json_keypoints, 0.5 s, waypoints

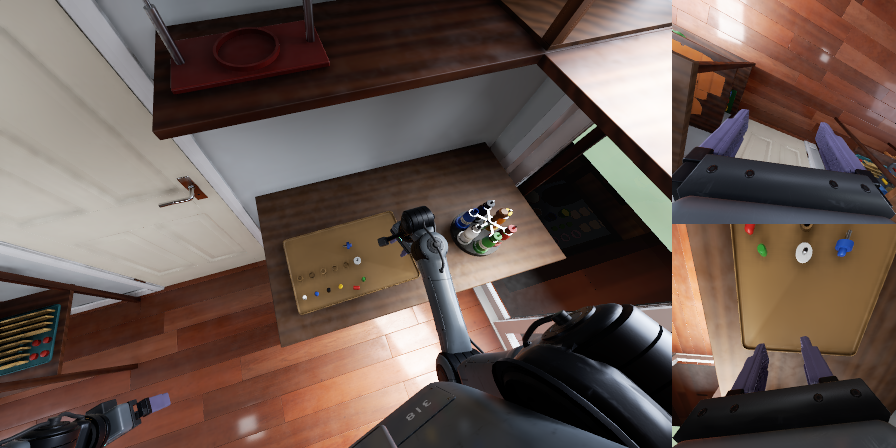R 334 -363 144, -1 -1 -100, 100 0 -1, 46. L 301 437 252, 0 0 -100, 0 100 0, 94. Base. Head -31 66. Camera 211 -31 943, 35 -22 -91, -52 -85 0
{"right": {"points": [334.4, -362.3, 264.4, 300.7, -363.0, 144.6, 366.9, -362.9, 144.2]}, "left": {"points": [301.2, 437.4, 371.9, 301.3, 494.4, 251.9, 301.2, 380.4, 251.9]}, "base": [0.0, 0.0, 0.000], "head": [-0.548, 1.144]}

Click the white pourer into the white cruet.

{"right": {"points": [382.2, -262.4, 216.7, 349.7, -269.3, 96.8, 414.4, -255.0, 96.7]}, "left": {"points": [301.2, 437.9, 371.6, 301.2, 495.0, 251.6, 301.1, 381.0, 251.6]}, "head": [-0.546, 1.144]}
